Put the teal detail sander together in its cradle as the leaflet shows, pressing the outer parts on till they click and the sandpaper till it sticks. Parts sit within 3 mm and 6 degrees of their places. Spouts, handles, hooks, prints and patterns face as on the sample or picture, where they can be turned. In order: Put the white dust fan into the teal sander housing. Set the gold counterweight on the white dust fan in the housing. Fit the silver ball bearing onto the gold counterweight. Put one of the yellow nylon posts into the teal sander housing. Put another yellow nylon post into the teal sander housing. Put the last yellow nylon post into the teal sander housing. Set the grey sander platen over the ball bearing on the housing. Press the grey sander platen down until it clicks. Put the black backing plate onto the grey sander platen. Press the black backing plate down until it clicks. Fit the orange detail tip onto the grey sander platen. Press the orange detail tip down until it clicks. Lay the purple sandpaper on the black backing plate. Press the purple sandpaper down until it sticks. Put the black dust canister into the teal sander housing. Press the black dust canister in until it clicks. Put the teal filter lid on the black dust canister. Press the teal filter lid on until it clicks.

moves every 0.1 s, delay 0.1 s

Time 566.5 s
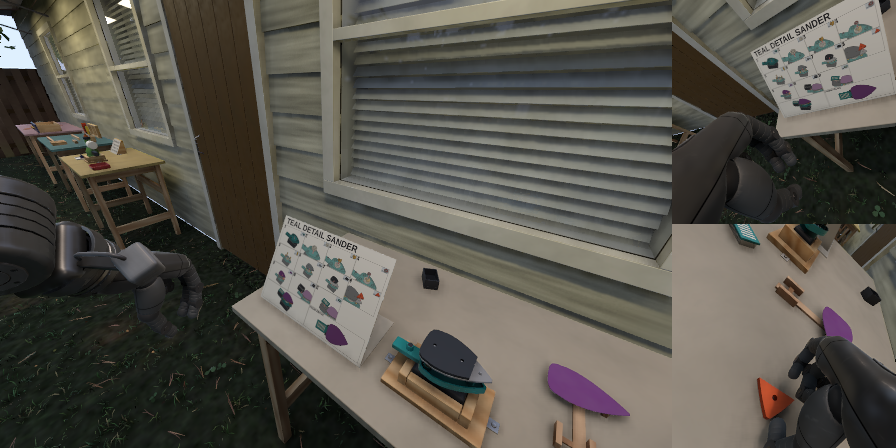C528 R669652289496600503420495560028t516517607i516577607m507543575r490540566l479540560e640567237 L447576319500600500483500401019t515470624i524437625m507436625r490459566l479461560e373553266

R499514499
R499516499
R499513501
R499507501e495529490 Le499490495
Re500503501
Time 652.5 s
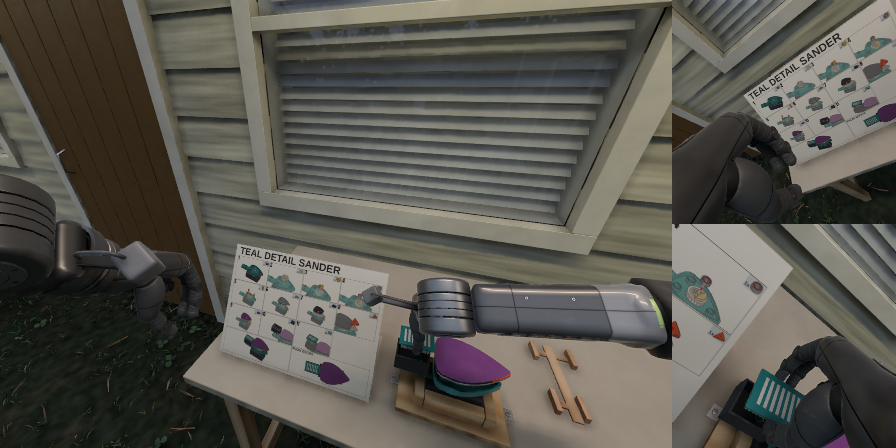C528 R545620344502600503533497594042t514518624i523574625m506575625r490543556l478542551e611558295 L448576319500600500483500401019t515470624i524437625m507436625r490459566l479461560e374549263

hold
hold
hold
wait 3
R501499498
hold
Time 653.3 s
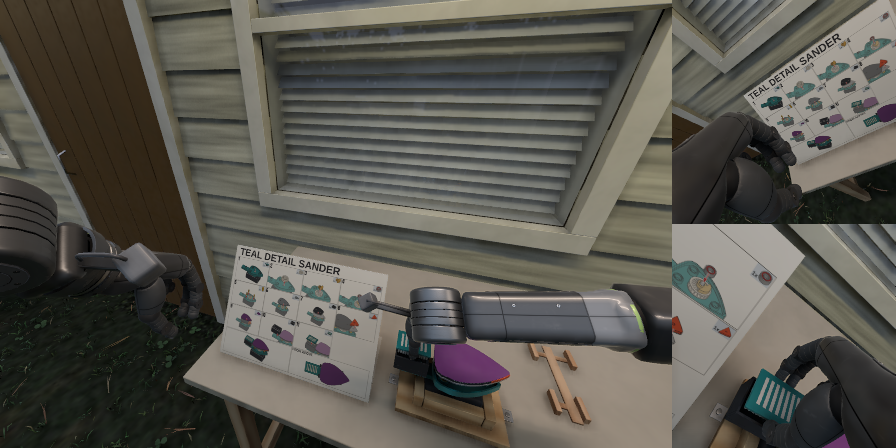C528 R545621344502600503534496594042t514518624i523574625m506575625r490543556l478542551e610559296 L448577319500600500483500401019t515470624i524437625m507436625r490459566l479461560e373549263

hold
R501499499
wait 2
R501503500500501501500
R501507500
R501509500500501500500
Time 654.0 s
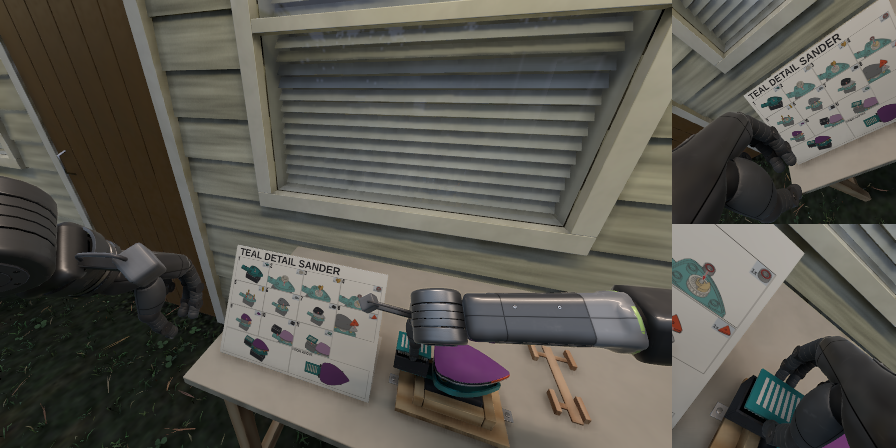C528 R545622344501600503535497594042t514518624i523574625m506575625r490543556l478542551e610559296 L448576319500600500483500401019t515470624i524437625m507436625r490459566l479461560e373549263

R501508499
R501507499
R500506499
R500504499
Rt503520496
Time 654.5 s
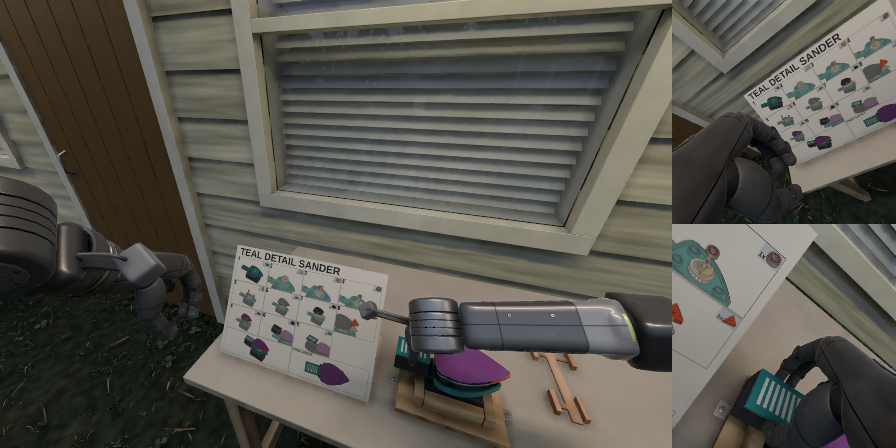C528 R545626344501600503535496594042t514518624i523574625m506575625r490543556l478542551e610561296 L448576319500600500483500401019t515470624i524437625m507436625r490459566l479461560e373549263

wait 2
R500500499t501510499i500495500m500495499
R500499498t499500500i500500501m500500501
Rt500499500i500501500m500501500
Rt500499500i500501500m500501500
Rt500498500i500502499m500502499
